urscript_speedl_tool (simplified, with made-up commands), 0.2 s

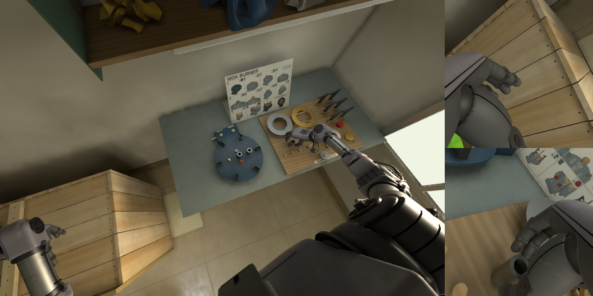R 417 890 384, 0 100 0, -77 0 64, 41, tips 15 19 125, 23 74 126, 5 75 125, -11 40 66, -27 38 60. L -577 651 -118, 10 81 -57, 56 -52 -65, 96, tips 15 12 123, 26 -105 124, 5 -106 125, -16 -106 122, -40 -102 103. Base. Camera 943, 0 93 36, 100 0 0

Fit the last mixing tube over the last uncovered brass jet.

right: speedl(in_tool([0.000, -0.002, -0.001, 0.00, 0.00, 0.00]), a=5)
right: rq_move(174)
right: set_thumb([0.000, 0.010, 0.000])
right: set_index([-0.003, -0.016, 0.000])
right: set_middle([0.000, -0.014, 0.000])
right: set_ring([0.000, 0.000, 0.000])
right: set_little([0.000, 0.000, 0.000])
left: speedl(in_tool([0.000, 0.000, 0.000, 0.00, 0.00, 0.00]), a=5)
left: rq_move(0)
left: set_thumb([0.000, 0.000, 0.000])
left: set_index([0.000, 0.000, 0.000])
left: set_middle([0.000, 0.000, 0.000])
left: set_ring([0.000, 0.000, 0.000])
left: set_little([0.000, 0.000, 0.000])
set_base([0.000, 0.000, 0.00])
